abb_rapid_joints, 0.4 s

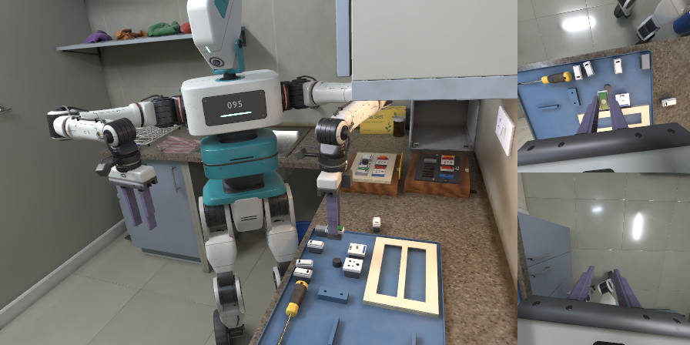R joints 105 63 -100 111 98 -91 -95, 420 -301 174, 0 0 -100, -61 -79 0, 46. L joints 97 35 -99 82 96 -85 106, 536 196 135, 1 0 -100, -86 51 -1, 21. Torso joints 382. Base. Camera 1340 -58 666, -92 8 -39, 14 98 -11
T_ROB_R: MoveAbsJ [105.4,63.3,-100.1,111.2,98.0,-90.9,-95.3], vmax, fine, tool0;
T_ROB_R: g_MoveTo 45.6;
T_ROB_L: MoveAbsJ [96.9,34.9,-99.3,82.4,96.1,-84.9,106.0], vmax, fine, tool0;
T_ROB_L: g_MoveTo 21.4;
Set_torso [381.8];
Set_base [0.0,0.0,0.0];

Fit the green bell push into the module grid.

T_ROB_L: MoveAbsJ [98.2,56.8,-98.9,102.4,93.9,-86.9,103.9], vmax, fine, tool0;
T_ROB_L: g_MoveTo 0.4;
